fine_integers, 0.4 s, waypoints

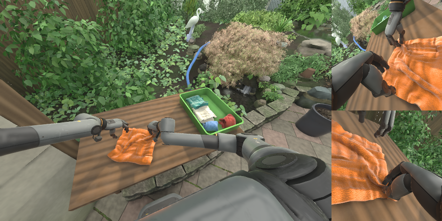R 524 -81 23, 2 2 -100, 89 46 3, 1, tips 19 42 122, 25 60 124, 6 59 124, -13 54 121. L 558 114 85, 1 0 -100, -41 91 0, 53, tips 16 -12 124, 27 -81 125, 6 -82 125, -16 -82 121. Base. Camera 126 -28 682, 64 -22 -73, -33 -94 0
52392,-8081,2310,16303,26734,405,102,1856,4209,12162,2466,5972,12431,560,5949,12417,-1321,5416,12092,55806,11361,8502,-6569,30660,28,5314,1645,-1193,12389,2670,-8147,12483,560,-8166,12480,-1570,-8167,12074,0,0,0

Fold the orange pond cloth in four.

52337,-8012,2289,16293,26736,390,0,1983,6086,11333,2364,4640,11899,560,5268,12124,-1333,5453,12093,58267,9342,8003,-4343,31092,-84,5798,1642,-957,12389,2674,-8384,12483,560,-8437,12479,-1569,-8351,12074,-3,2,0
